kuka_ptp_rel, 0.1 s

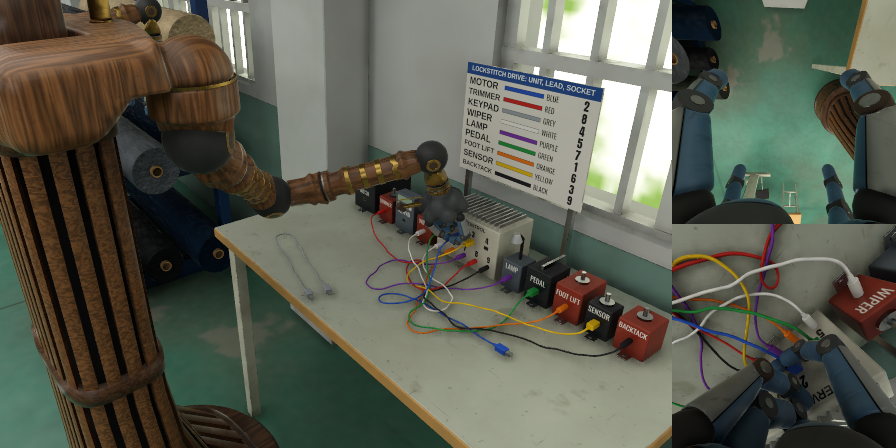R joints -44 51 75 100 -39 -92 -39, 774 -281 881, 35 -2 -94, 94 -5 35, 0, tips 0 32 125, 9 -3 163, -1 -29 69, -10 -2 163. L joints 107 95 -76 116 101 -100 142, 400 650 1162, 0 0 -100, 67 -74 0, 195, tips 0 110 179, 110 0 179, 0 -110 179, -110 0 179. Torso joints 341. Base. Camera -352 -1148 1640, 57 69 -45, 77 -64 -2

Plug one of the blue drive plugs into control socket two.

R: PTP_REL {A1 -0.04, A2 -0.01, A3 0.01, A4 0.07, A5 0.01, A6 -0.04, A7 -0.01}
SET_base({forward -0.3, left 0.1, turn_left -0.02})
